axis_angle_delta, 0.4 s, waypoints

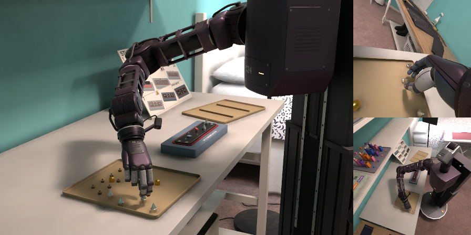R 400 -7 37, 0 0 -100, 1 100 0, 20, tips 12 23 104, 20 55 105, 5 56 105, -8 34 55, -18 32 50. Base. Camera 625 892 475, -31 -91 -27, -95 32 0

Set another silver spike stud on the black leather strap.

position: -0.1 0.0 -2.0; rotation: -0.39 -0.56 -0.73 0.6; thumb: 0.0 0.1 0.0; index: 0.0 0.0 0.0; middle: 0.0 -0.1 0.0; ring: 0.0 0.1 0.0; little: 0.0 0.0 -0.1
base: 0.0 0.0 0.0
